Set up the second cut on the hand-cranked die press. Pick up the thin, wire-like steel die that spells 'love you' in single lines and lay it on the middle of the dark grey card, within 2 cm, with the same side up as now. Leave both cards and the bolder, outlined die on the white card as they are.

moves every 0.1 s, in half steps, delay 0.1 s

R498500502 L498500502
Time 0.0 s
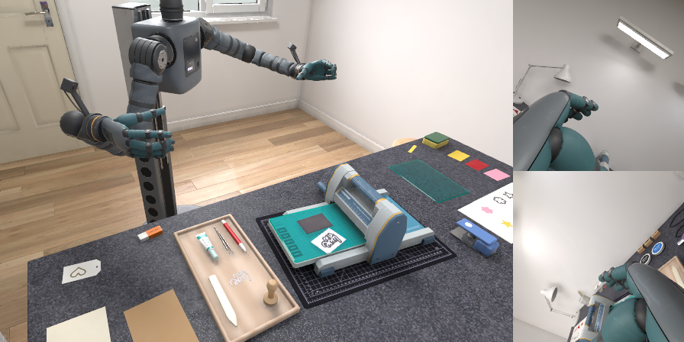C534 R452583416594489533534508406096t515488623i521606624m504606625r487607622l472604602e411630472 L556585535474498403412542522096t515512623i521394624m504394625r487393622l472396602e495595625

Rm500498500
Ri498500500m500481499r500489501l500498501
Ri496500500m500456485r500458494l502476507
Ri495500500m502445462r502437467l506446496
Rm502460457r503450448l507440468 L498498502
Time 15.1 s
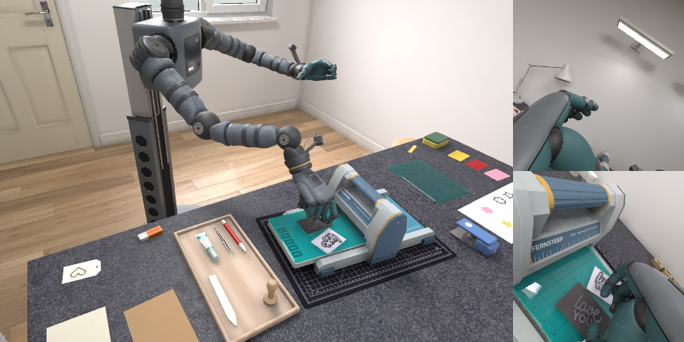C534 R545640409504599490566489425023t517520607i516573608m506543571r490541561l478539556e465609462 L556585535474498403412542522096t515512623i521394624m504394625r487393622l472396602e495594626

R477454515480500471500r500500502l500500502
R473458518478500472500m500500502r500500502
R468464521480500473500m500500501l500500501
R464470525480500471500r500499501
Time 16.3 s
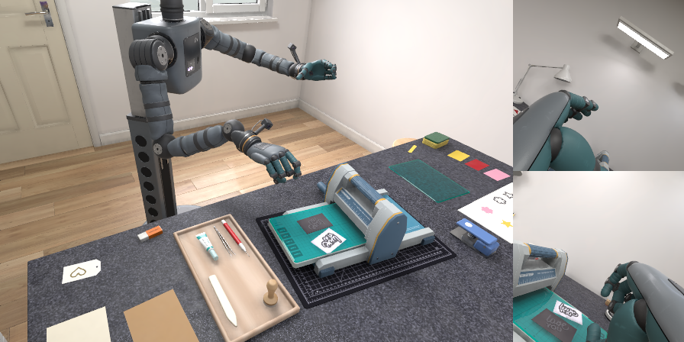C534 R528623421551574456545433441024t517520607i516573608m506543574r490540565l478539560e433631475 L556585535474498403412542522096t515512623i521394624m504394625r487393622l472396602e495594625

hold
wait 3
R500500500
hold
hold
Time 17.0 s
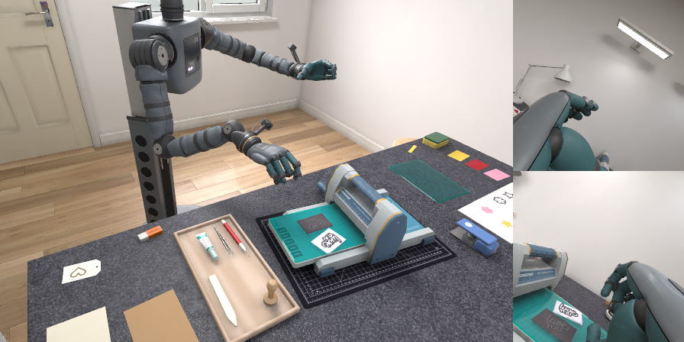C534 R529624421551574456545433440024t517520607i516573608m506543574r490540565l478539560e434631475 L556585535475498403412542522096t515512623i521394624m504394625r487393622l472396602e495594625

hold
hold
hold
hold
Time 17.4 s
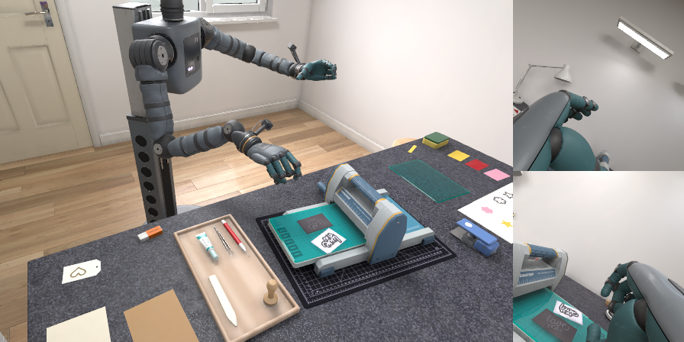C534 R529624421551574456545433440024t517520607i516573608m506543574r490540565l478539560e434631475 L556585535475498403412542522096t515512623i521394624m504394625r487393622l472396602e495594625

hold
hold
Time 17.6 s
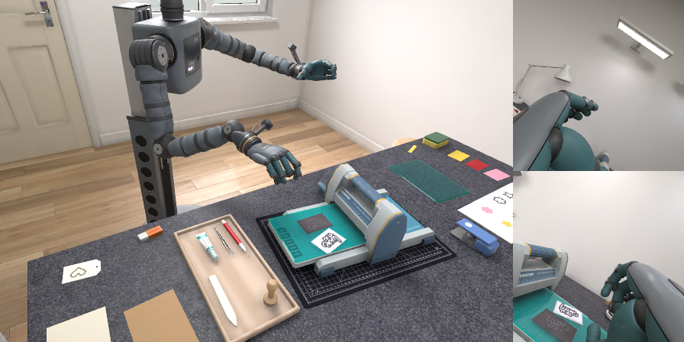C534 R529624421551574456545433440024t517520607i516573608m506543574r490540565l478539560e434631475 L556585535475498403412542522096t515512623i521394624m504394625r487393622l472396602e495594625

hold
hold
R498498500
done
